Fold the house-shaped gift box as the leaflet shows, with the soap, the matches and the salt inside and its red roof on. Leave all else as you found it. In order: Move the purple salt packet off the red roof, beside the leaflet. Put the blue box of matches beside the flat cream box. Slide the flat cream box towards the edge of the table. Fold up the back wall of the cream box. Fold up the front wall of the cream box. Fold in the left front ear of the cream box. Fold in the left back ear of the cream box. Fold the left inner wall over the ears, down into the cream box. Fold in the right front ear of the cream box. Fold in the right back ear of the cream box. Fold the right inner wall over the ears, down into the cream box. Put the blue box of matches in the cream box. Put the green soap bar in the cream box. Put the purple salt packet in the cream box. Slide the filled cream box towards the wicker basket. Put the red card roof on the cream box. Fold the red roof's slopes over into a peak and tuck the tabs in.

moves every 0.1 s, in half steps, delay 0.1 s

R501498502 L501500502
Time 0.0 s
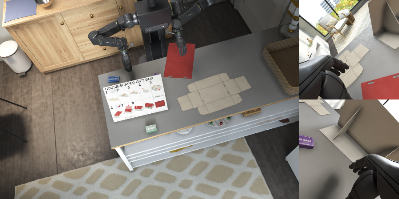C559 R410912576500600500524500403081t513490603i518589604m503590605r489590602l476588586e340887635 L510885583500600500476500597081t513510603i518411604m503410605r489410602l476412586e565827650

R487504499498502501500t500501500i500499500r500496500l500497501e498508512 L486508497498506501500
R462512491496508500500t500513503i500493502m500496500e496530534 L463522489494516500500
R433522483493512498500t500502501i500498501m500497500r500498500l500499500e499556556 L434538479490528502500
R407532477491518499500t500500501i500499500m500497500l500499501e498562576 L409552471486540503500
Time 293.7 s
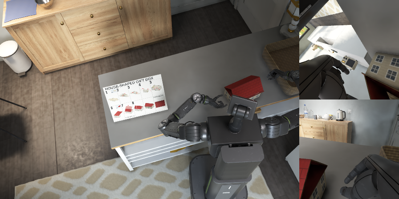C559 R667913526438578496484492598002t513529605i513550606m505537563r492533555l482532550e693869432 L580912484591501541464455582042t513498604i513423605m505463563r492466556l482467550e479908434

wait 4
L497502497
hold
hold
hold
R510486487t500498500i499502500 L498488484t500502500i499499500
R523472476t500492500i499508500 L498472467t500504500i499496500
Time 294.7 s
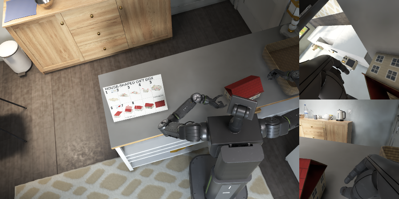C559 R667913526438578497484491598002t513529605i513550606m505537563r492533555l482532550e693869432 L580912484591501541464455582042t513498604i513423605m505463563r492466556l482467550e479908434

R537452462t500487500i499513500 L498454447i500497500
R544442453t500483500i500516500 L499442434
R550434446t500482500i500517500 L498436425
R552434447t500482500i500517500 L498434423
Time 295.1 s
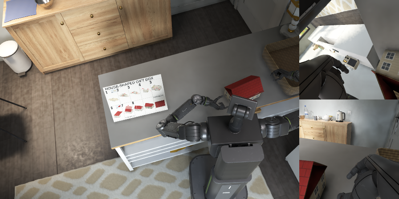C559 R672906521438578497484491598025t513514605i513565606m505537563r492533555l482532550e696866428 L580905476591501541464455581047t512501604i513420605m505463563r492466556l482467550e476906432

R547438451t500487500i500513500 L498440430
R540448459i500507499 L499450442
R525466471 L499468460
hold
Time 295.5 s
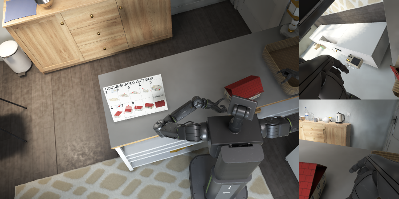C559 R679897514438578497484491598048t512498605i512580606m505537563r492533555l482532550e699861421 L580896466591501541464455581047t512501604i513420605m505463563r492466556l482467550e471903431

L498494490
hold
R499500498
hold
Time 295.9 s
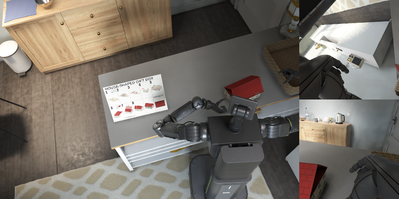C559 R681895513438578497484491598049t513498605i513581605m505537563r492533555l482532550e699859419 L580895465591501541464455582047t512501604i513420605m505463563r492466556l482467550e470903431

hold
hold
hold
hold
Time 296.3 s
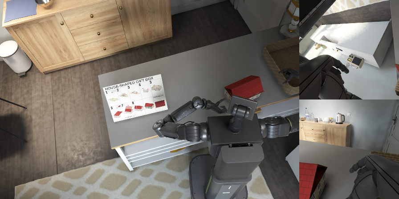C559 R681895513438578497484491598049t513498605i513581605m505537563r492533555l482532550e699859419 L580895465591501541464455582047t512501604i513420605m505463563r492466556l482467550e470903431

hold
hold
hold
hold
